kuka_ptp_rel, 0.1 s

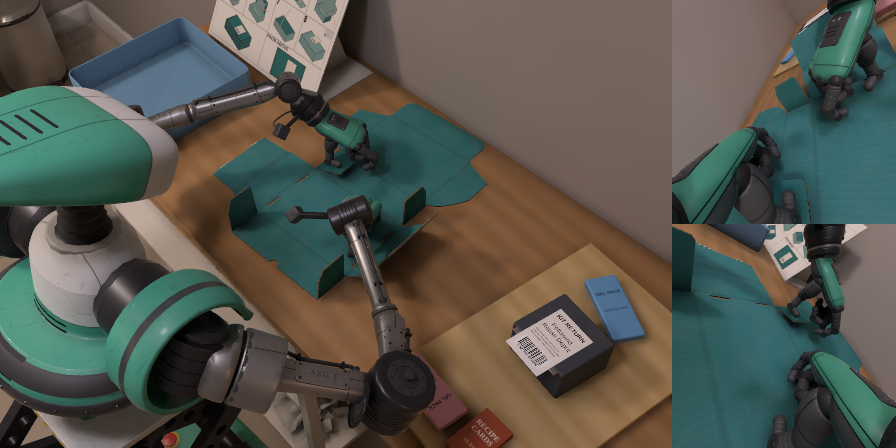R joints 66 48 -66 113 51 -60 24, 523 -74 -1, 2 1 -100, 78 62 2, 29, tips 15 17 107, 16 78 108, 6 44 74, -10 40 66, -22 39 60. L joints 75 27 -59 70 86 -58 -36, 643 38 23, 5 -13 -99, -41 90 -14, 28, tips 16 -17 107, 16 -77 107, 6 -43 74, -10 -40 66, -21 -39 60. Torso joints 166. Base. Camera -132 -768 1157, 43 49 -76, 70 -72 -6

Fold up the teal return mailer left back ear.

R: PTP_REL {A1 0.00, A2 -0.01, A3 0.00, A4 -0.05, A5 0.03, A6 0.03, A7 -0.04}
R: GRIP(31.2)
L: PTP_REL {A1 -0.27, A2 -0.39, A3 -0.09, A4 -0.45, A5 -0.17, A6 0.35, A7 -0.24}
L: GRIP(27.8)
